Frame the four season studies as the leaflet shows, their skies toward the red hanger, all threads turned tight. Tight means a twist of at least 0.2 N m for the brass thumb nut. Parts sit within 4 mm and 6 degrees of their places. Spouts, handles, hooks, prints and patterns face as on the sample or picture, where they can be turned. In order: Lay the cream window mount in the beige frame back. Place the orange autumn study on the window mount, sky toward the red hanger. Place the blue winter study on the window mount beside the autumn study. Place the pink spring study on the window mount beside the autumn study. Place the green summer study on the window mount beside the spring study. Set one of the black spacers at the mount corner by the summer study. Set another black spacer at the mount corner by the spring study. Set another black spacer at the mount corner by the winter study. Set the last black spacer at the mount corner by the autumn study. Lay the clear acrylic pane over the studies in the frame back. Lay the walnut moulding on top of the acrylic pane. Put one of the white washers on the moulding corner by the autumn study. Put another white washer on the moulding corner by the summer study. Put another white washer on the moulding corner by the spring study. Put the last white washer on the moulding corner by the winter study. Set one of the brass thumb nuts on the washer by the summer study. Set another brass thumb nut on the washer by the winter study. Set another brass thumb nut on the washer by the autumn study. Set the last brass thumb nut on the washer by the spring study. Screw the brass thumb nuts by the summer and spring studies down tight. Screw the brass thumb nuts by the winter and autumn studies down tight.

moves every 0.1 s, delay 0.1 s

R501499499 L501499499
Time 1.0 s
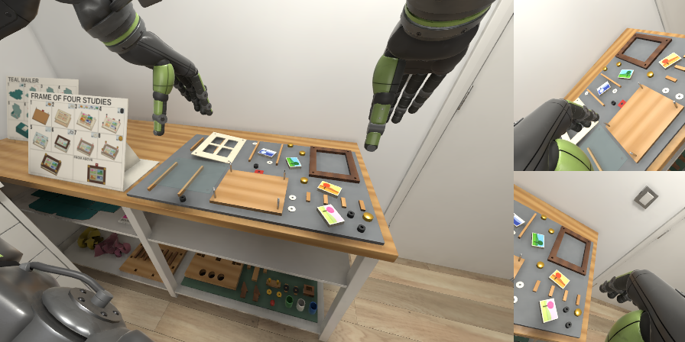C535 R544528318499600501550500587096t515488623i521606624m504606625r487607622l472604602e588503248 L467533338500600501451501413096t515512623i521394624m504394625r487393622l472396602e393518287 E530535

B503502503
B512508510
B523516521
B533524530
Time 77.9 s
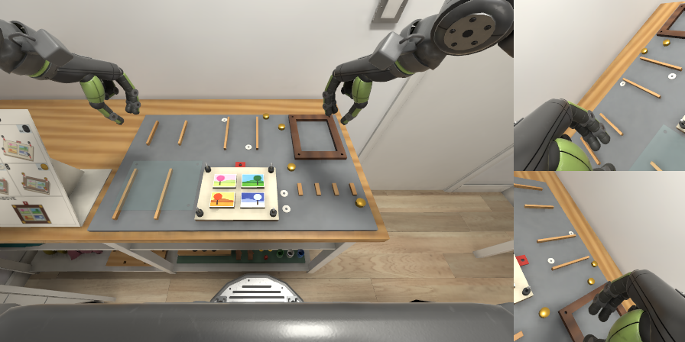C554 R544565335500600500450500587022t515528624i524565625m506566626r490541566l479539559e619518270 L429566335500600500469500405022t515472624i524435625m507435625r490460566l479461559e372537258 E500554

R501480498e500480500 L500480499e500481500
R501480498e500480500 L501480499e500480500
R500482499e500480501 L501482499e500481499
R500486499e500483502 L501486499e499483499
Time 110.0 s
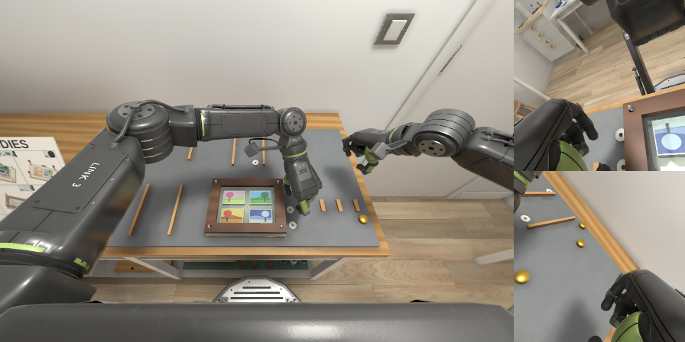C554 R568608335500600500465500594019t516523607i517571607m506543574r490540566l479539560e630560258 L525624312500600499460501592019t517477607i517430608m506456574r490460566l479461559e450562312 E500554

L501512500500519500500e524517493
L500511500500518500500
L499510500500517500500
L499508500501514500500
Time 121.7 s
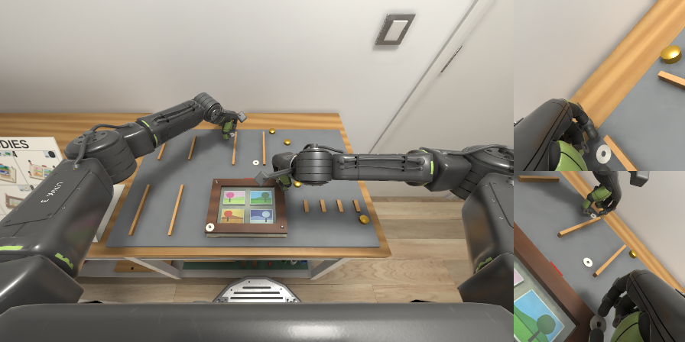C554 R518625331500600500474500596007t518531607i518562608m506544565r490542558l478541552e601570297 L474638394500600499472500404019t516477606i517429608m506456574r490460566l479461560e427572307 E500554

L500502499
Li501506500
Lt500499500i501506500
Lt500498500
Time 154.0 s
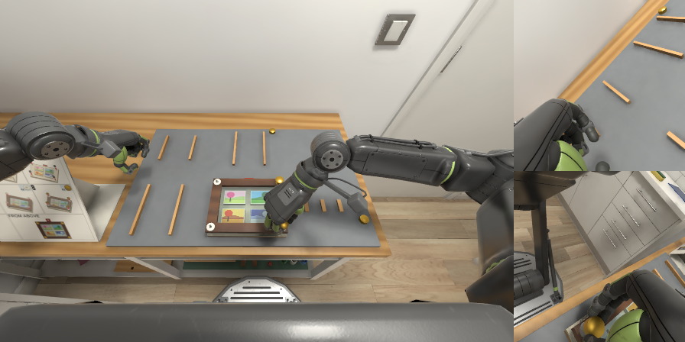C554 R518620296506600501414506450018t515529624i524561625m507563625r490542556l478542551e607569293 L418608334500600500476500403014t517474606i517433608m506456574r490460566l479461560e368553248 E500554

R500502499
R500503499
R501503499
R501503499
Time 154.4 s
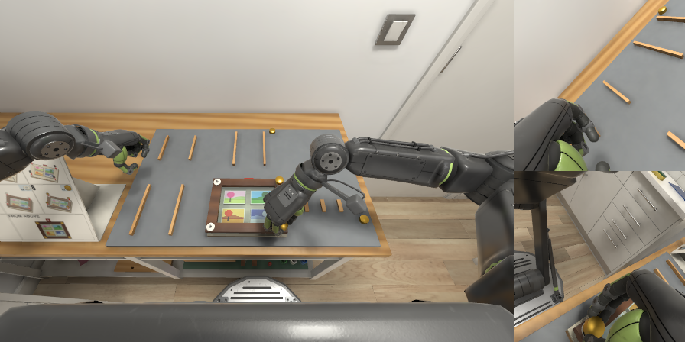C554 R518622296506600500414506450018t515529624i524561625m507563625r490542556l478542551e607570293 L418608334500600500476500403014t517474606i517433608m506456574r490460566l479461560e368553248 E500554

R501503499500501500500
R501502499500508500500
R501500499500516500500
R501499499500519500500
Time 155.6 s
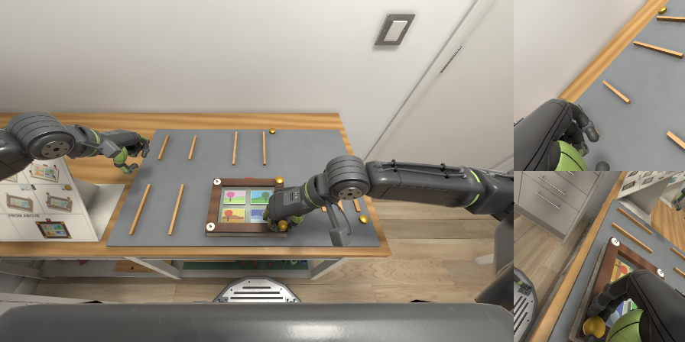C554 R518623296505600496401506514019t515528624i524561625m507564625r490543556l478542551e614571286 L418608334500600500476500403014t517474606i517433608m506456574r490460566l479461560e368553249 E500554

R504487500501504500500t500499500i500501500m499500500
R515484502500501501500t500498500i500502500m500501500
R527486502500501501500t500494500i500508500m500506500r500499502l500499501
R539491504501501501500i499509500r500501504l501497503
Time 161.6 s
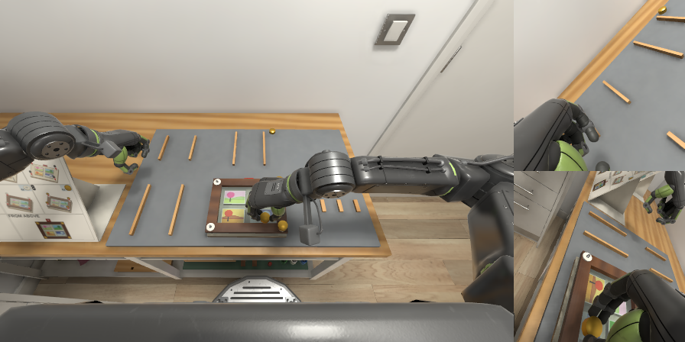C554 R503616299500600500403500526019t515528624i523562625m507562626r489543556l478541551e602573295 L418608334500600500476500403014t517474606i517433608m506456574r490460566l479461560e368553249 E500554

R449503494500500501500
R453503495
R458504495
R468506496
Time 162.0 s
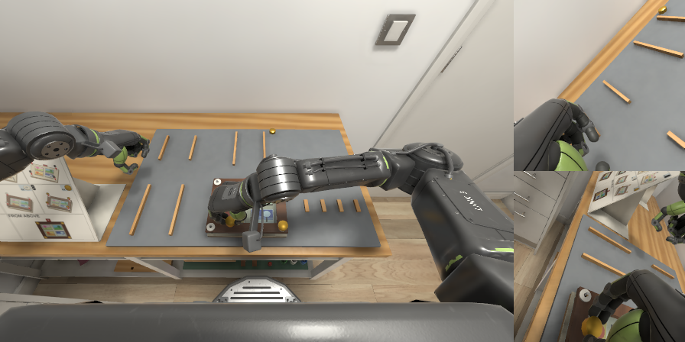C554 R484617297500600500403500526019t515528624i523562625m507562626r489543556l478541551e579578306 L418608334500600500476500403014t517474606i517433608m506456574r490460566l479461560e369553248 E500554

R479506497
R490503498t500514496m499491496
hold
hold
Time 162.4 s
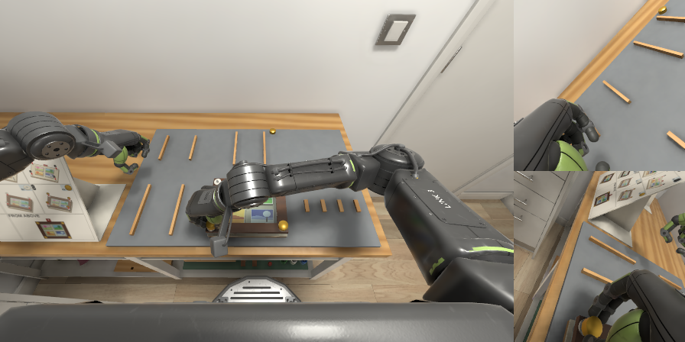C554 R471620296500600500403500526019t515528624i523562625m507562626r489543556l478541551e569580307 L418608334500600500476500403014t517474606i517433608m506456574r490460566l479461560e369553249 E500554

hold
hold
hold
R502499499
hold
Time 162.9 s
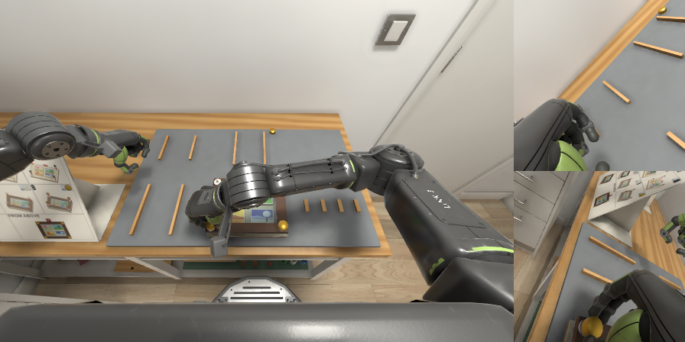C554 R471620296500600500403500526019t515528624i523562625m506561625r489543556l478541551e569581307 L418608334500600500476500403014t517474606i517433608m506456574r490460566l479461560e369553249 E500554

hold
hold
R500499499502500501500
R499499499504500501500
R499499499504500501500
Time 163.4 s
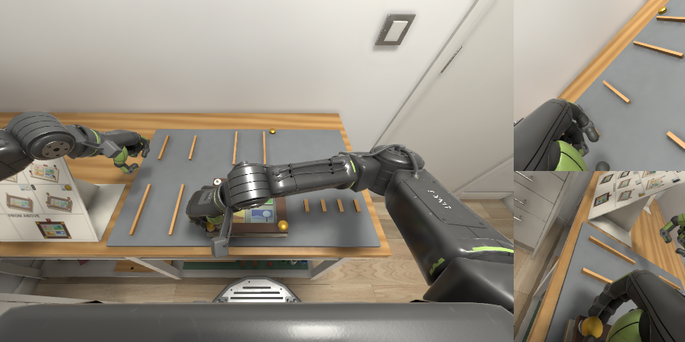C554 R471620296499600501403499526019t515528624i523562625m506561625r489543556l478541551e569581307 L418608334500600500476500403014t517474606i517433608m506456574r490460566l479461560e369553249 E500554

R499499499504500502500
hold
hold
hold
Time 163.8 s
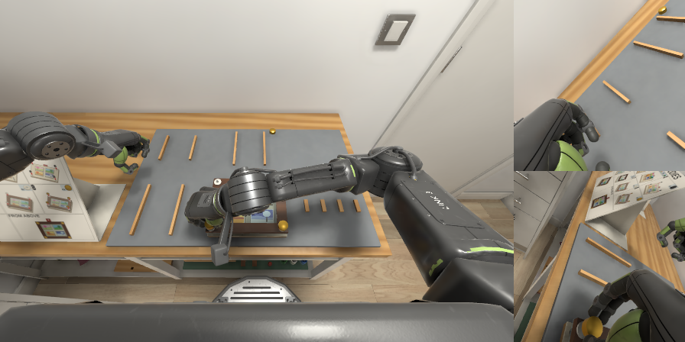C554 R470620296497600506403496526019t515528624i523562625m506561625r489543556l478541551e569582307 L418608334500600500476500403014t517474606i517433608m506456574r490460566l479461560e369553249 E500554

R501500499
R501501499
R501502499
R501502500
R501502500
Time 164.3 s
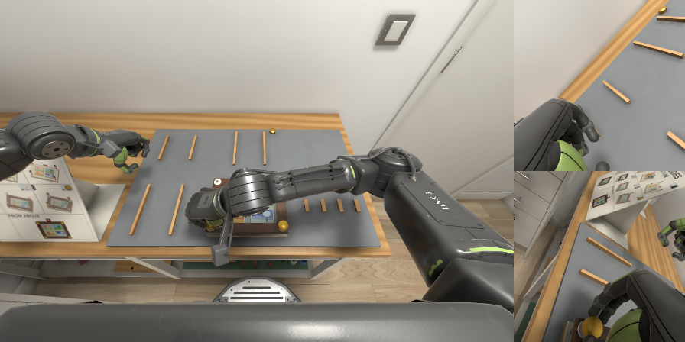C554 R470621296497600506403496526019t515528624i523562625m506561625r489543556l478541551e569582307 L418608334500600500476500403014t517474606i517433608m506456574r490460566l479461560e369553249 E500554

R501503499
R501503499
R501503499500501500500
R501502499500508500500
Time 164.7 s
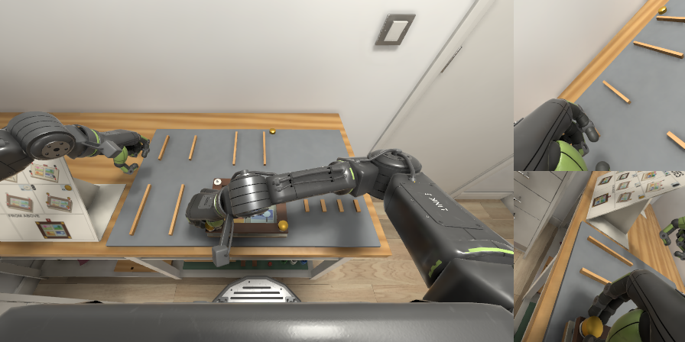C554 R470622296497600506403496525019t515528624i523562625m506561625r489543556l478541551e569583306 L418608334500600500476500403014t517474606i517433608m506456574r490460566l479461560e369553249 E500554

R501500499500516500500
R501500499500519500500
R501500499501520500500
R501500499501520500500
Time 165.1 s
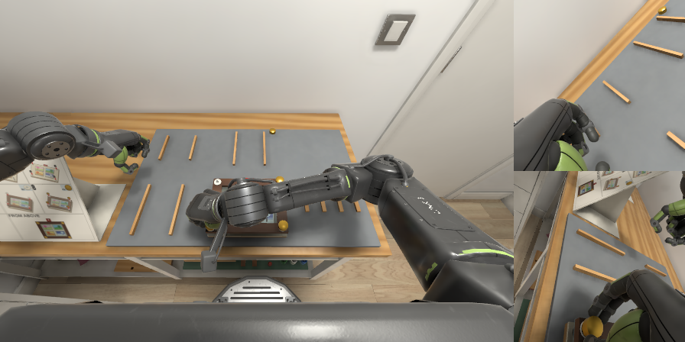C554 R470623296498600506410496543019t514528624i523562625m506562625r489543556l478541551e566587305 L418608334500600500476500403014t517474606i517433608m506456574r490460566l479461560e369553249 E500554

R501500500500520500500e483508497
R501499500500520500500
R501500500500520500500t500510498i500496499m500493497
R501500500501520500500t500504499i500499500m500498499
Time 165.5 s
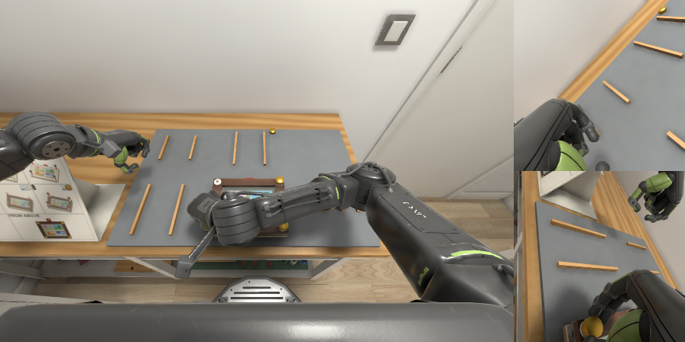C554 R470623296500600506426496567019t514528624i524562625m506561625r489543556l478541551e559591303 L418608334500600500476500403014t517474606i517433608m506456574r490460566l479461560e369553249 E500554

R502498500501519500500t500499500i500501500m500501500
R502493501500512500500t500497500i499504500m500503500
R503487504500505500500t501500500i499500500m499500500
R508485514500502500500t500499500i500502500m500502500
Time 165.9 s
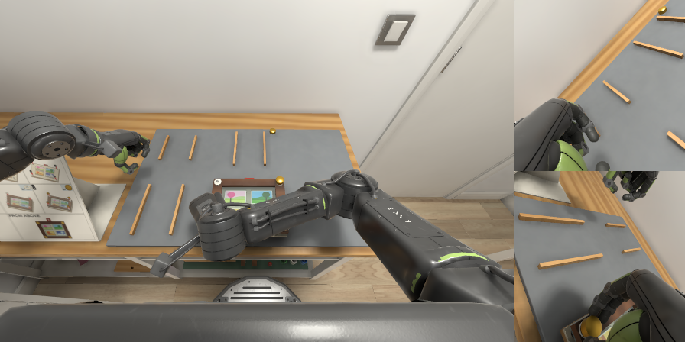C554 R471622297502600506445496583022t514526624i524564625m506563626r489543556l478541551e553594301 L419608334500600500476500403014t517474606i517433608m506456574r490460566l479461560e369553249 E500554

R513487526500502500500t501495500i500507500m500509500r500499502l500499501e515488508
R518492538500504500500r500499504l501497503e524487508
R521495544499504500500t501496500i500506500l501498505e529489505
R522498547499504501500r500499507l501499503e529491502
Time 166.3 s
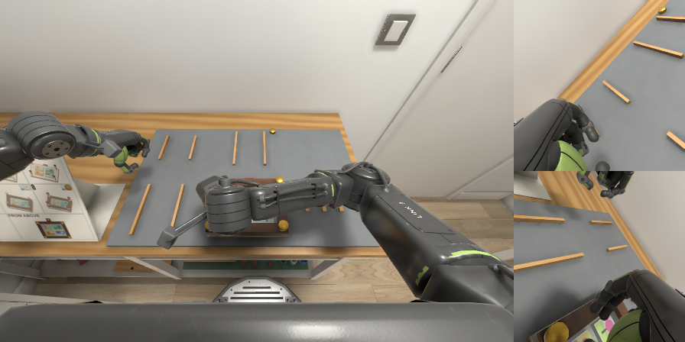C554 R475617307502600506449496586033t514522624i523570625m506570626r490542558l478540552e559590304 L419608334500600500476500403014t517474606i517433608m506456574r490460566l479461560e369553249 E500554

R522499547500504501500l500500502e527491501
R522500547500505501500r500499505l500500502
R522501547500505501500
R522503547500504501500l501500502
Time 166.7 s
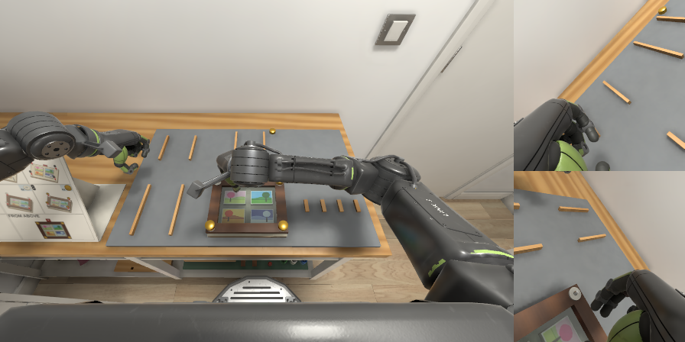C554 R484617328502600504454497589036t515521624i523572625m506572626r490541565l478539556e570586304 L418608334500600500476500403014t517474606i517433608m506456574r490460566l479461560e369553249 E500554

R523503547500504500500l501500502
R522503547499504500500
R522503548499505501500l500500502e508491502
R522504547500505501500
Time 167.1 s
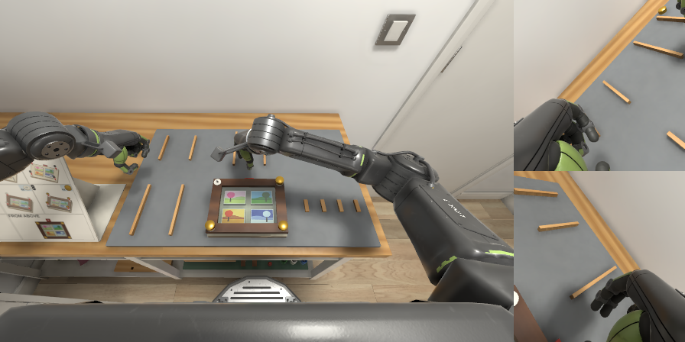C554 R493618349502600503460498592036t515521624i523572625m506572626r490540566l479539559e576584304 L418608334500600500476500403014t517474606i517433608m506456574r490460566l479461560e369553248 E500554

R523504547500505500500
R522504546500504500500
R522505547500504501500
R522506547500505501500
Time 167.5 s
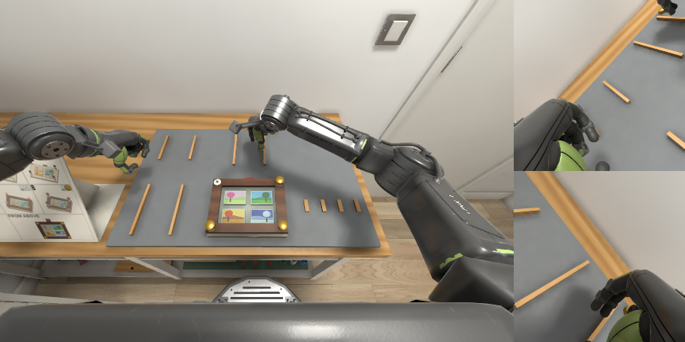C554 R503621369501600501466499594036t515521624i523572625m506572626r490540566l478539560e576580305 L418608334500600500476500403014t517474606i517433608m506456574r490460566l479461560e368553248 E500554

R522506546500505500500
R521507544500504500500
R518508539500504501500
R514508530501503500500
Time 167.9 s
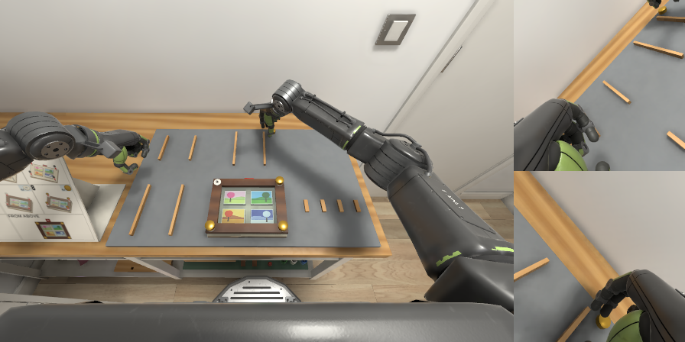C554 R512624389501600500472500596036t515521624i523572625m506572626r490540566l478539560e569578308 L418608334500600500476500403014t517474606i517433608m506456574r490460566l479461560e368553248 E500554

R509506519501502500500
R505503509
hold
hold
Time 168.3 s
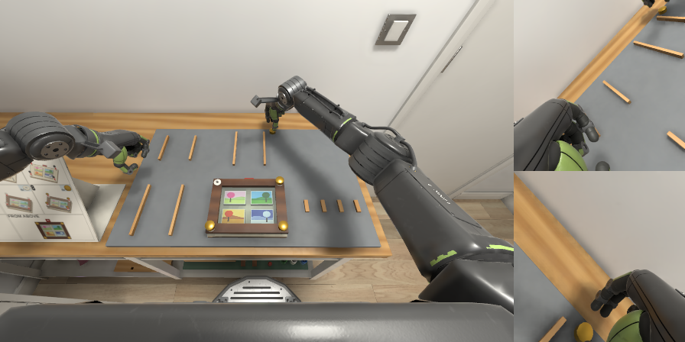C554 R516627399500600500475500597036t515521624i523572625m506573626r490540566l478539560e562575310 L418608334500600500476500403014t517474606i517433608m506456574r490460566l479461560e369553248 E500554

hold
R501507498
R502515497
R502517497
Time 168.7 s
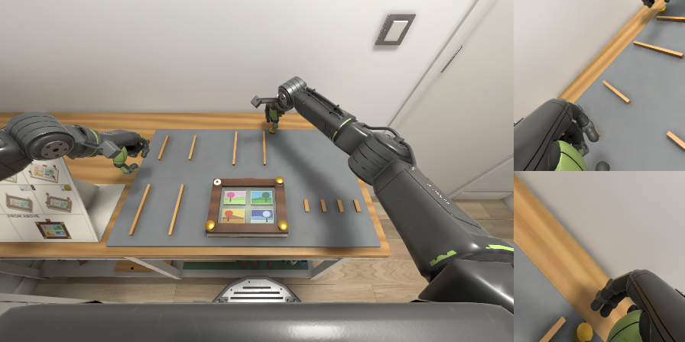C554 R516628399500600500476500597036t515521624i523572625m506573626r490540566l478539560e562576310 L418608334500600500476500403014t517474606i517433608m506456574r490460566l479461560e368553248 E500554

R501513498t500505500i500495500m500495500
R501508498
Rt500505500i500495500m500495500
R501499499t500504500i500495500m500494500
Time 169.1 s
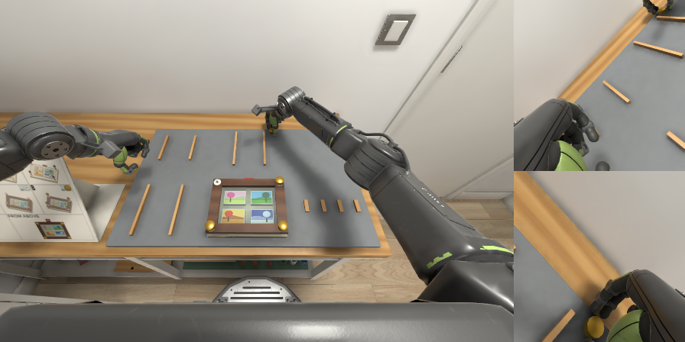C554 R516635398500600500476500597030t515524624i523569625m506569626r490540566l478539560e560579309 L418608334500600500476500403014t517474606i517433608m506456574r490460566l479461560e369553248 E500554

Rt500504500i500495500m500494500
Rt500504500i500495500m500494500
Rt500499500i500495500m500500499
Ri500495500m500501499
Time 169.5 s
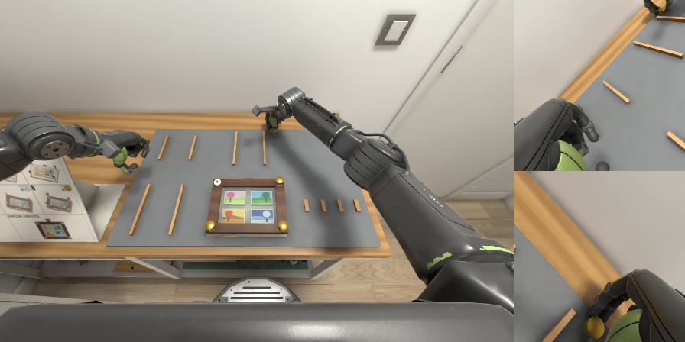C554 R516635399500600500475500597022t515527625i523564625m506564626r490540566l478539560e560579309 L418608334500600500476500403014t517474606i517433608m506456574r490460566l479461560e369553248 E500554

Rt500505499i500499500m500496499
Rt501512498i499498499m500493499r500500498l501500498
R501498498r500500497
R499492496500499500500t501512497i499496498m500494498l501501497e505496500
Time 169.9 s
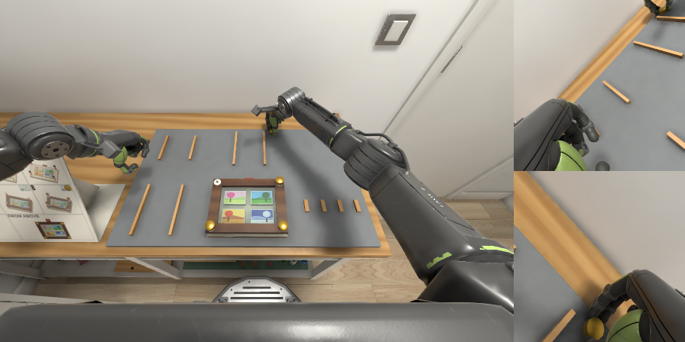C554 R516635399500600500475500597021t515526625i524561626m506563625r490540566l478539560e560579309 L418608334500600500476500403014t517474606i517433608m506456574r490460566l479461560e369553248 E500554

R496485491500496500500r500500497l501501497e511495500
R488480480500492500500m500493497r500500497e517497499
R481480469500489501500l500500498
R475483461500487501500t501512497i500495499m499492497r500500497l500500498
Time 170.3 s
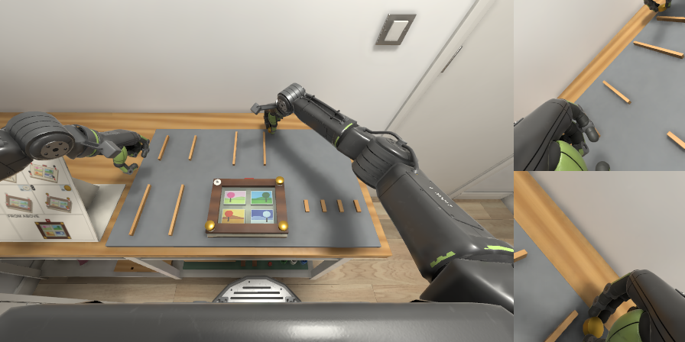C554 R514630395500600500470500595019t515528624i523562625m507563626r490540562l479540556e565578308 L418608334500600500476500403014t517474606i517433608m506456574r490460566l479461560e369553248 E500554

R473485457500486500500t501514496i499494498m499492496l500500498
R471488456499485500500t501515496m499491496r500501497l500501498
R471490455499485500500r500501497l500501498
R471491455499485500500l500501498
